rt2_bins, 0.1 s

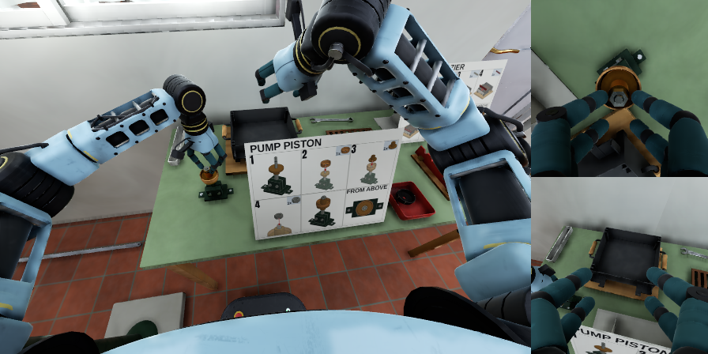R 522 -82 1170, 69 19 -70, 26 -97 0, 57, tips 19 -37 131, 19 37 131, -19 37 131, -19 -37 131. L 518 123 944, 0 0 -100, 56 83 -1, 24, tips 18 20 131, 19 -20 131, -19 -20 131, -19 20 131. Base. Camera 126 -8 1378, 60 -6 -80, -10 -99 0

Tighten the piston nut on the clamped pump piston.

0 128 128 128 128 128 128 123 128 128 128 128 128 128 128 128 128 128 128 128 129 131 128 130 128 173 200 128 128 128 128 128 128 128 128 128 128 128 128 128 128 128
